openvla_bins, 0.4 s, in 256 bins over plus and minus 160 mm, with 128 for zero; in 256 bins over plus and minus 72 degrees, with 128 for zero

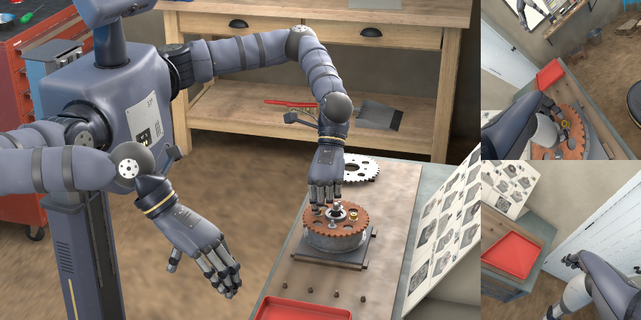R -62 189 1166, 4 88 48, 91 17 -38, 96, tips 15 -12 123, 21 106 124, 4 106 125, -13 107 122, -28 104 102. L 174 102 1586, 3 88 48, 30 -47 83, 9, tips 15 -30 124, 15 -64 125, 6 -43 74, -10 -41 65, -21 -39 60. Base. Camera 1826, -4 -88 -48

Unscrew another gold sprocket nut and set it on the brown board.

128 128 128 128 128 128 255 128 128 128 128 128 128 128 128 128 128 128 128 128 128 128 128 128 128 130 181 157 25 128 128 128 128 128 128 128 128 128 128 128 128 128 128 128 128 128 128
